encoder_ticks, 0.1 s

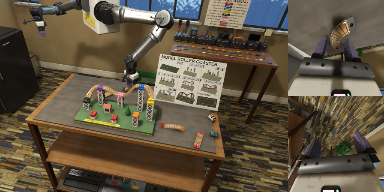R joints 35 66 -39 127 73 -100 50, 385 -340 207, 0 0 -100, 0 -100 0, 94. L joints 78 128 -143 132 46 -46 31, 2 482 50, -9 -1 -100, 19 -98 0, 52. Torso joints 421. Base. Camera 604 1459 782, -48 -66 -58, -83 55 6
2442,2799,1602,3497,2879,909,2621,94,2932,3502,417,3549,2570,1522,2401,52,421,0,0,2048

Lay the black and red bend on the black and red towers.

2443,2799,1602,3497,2879,909,2621,94,2938,3499,409,3545,2566,1523,2405,52,421,0,0,2048
